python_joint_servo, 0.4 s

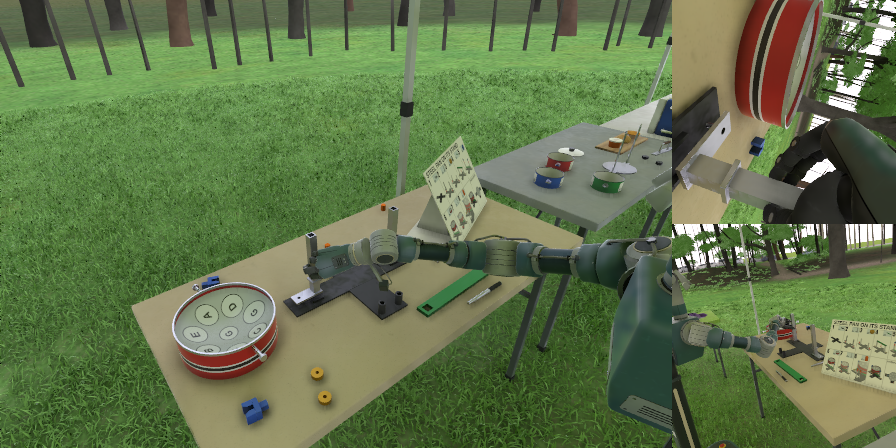R joints 61 20 -55 71 31 -38 -46, 798 -36 125, 83 -28 -48, 31 95 -1, 17, tips 15 29 124, 23 62 125, 6 61 126, -10 43 56, -22 42 51. Torso joints 613. Base. Camera 246 694 822, 47 -71 -52, -84 -54 -1
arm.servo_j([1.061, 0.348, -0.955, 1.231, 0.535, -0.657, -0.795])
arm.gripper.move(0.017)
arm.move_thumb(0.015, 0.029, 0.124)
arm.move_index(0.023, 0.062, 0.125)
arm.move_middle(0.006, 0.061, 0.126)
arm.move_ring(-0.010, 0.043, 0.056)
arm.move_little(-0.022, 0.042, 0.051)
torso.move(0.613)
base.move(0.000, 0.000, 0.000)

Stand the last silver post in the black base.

arm.servo_j([1.048, 0.344, -0.956, 1.226, 0.514, -0.642, -0.790])
arm.gripper.move(0.003)
arm.move_thumb(0.015, 0.043, 0.120)
arm.move_index(0.023, 0.056, 0.123)
arm.move_middle(0.006, 0.053, 0.123)
